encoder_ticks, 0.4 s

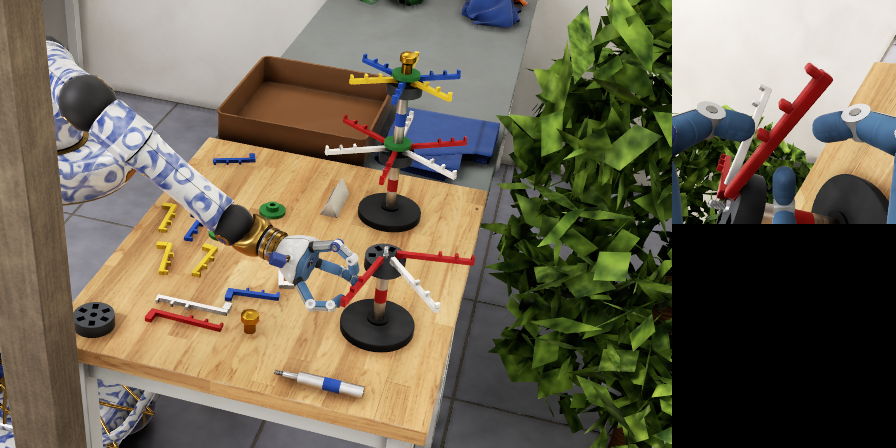R joints 50 74 42 82 -19 -42 151, 788 -269 160, 97 -23 -12, -11 4 -99, 45, tips 0 -31 133, 26 15 132, -26 15 133. Torso joints 587. Base. Camera 1036 -1544 1132, -18 82 -55, 96 27 7
2617,2894,2529,2979,1836,1566,3765,45,0,-31,133,26,15,132,-26,15,133,587,0,0,2048

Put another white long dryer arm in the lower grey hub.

2646,2808,2509,3132,1820,1548,3704,46,0,-31,132,26,15,132,-26,15,132,587,0,0,2048
